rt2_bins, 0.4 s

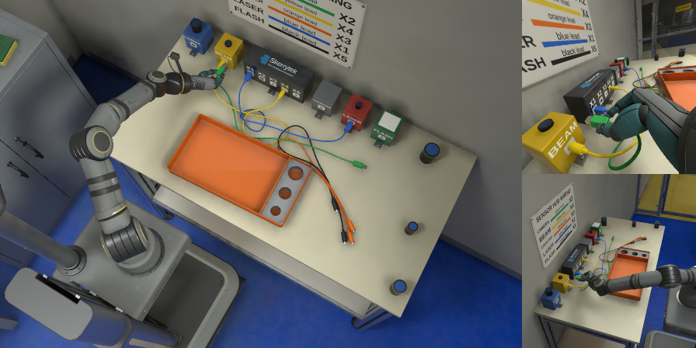R 654 83 87, 83 -1 -56, -1 -100 0, 3, tips 13 28 105, 13 50 106, 5 38 53. Base. Camera -28 -522 1619, 28 20 -94, 50 -87 -3

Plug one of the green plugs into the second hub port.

0 128 127 128 128 128 128 255 128 128 128 128 128 128 128 128 128 128 87 128
